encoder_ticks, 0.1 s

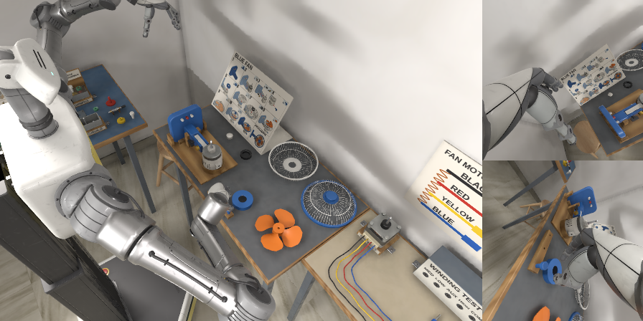R joints 38 64 -86 133 0 -40 19, 465 -147 899, 50 -8 -86, 15 99 -1, 19, tips 14 26 135, 16 75 136, 7 47 80, -11 44 72. L joints 44 87 -8 130 84 -93 52, 529 384 1314, 0 0 -100, -100 0 0, 104, tips 9 10 133, 25 -112 135, 7 -113 135, -11 -113 131. Torso joints 814. Base. Camera 122 -718 1959, 36 52 -77, 83 -56 1
2478,2780,1073,3558,2045,1592,2260,19,14,26,135,16,75,136,7,47,80,-11,44,72,2554,3041,1959,3524,3005,995,2643,104,9,10,133,25,-112,135,7,-113,135,-11,-113,131,814,0,0,2048

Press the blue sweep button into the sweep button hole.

2479,2778,1073,3557,2045,1591,2260,19,14,26,135,16,75,136,7,47,80,-11,44,71,2554,3041,1959,3524,3005,995,2643,104,9,10,133,25,-112,135,7,-113,135,-11,-113,131,814,0,0,2048
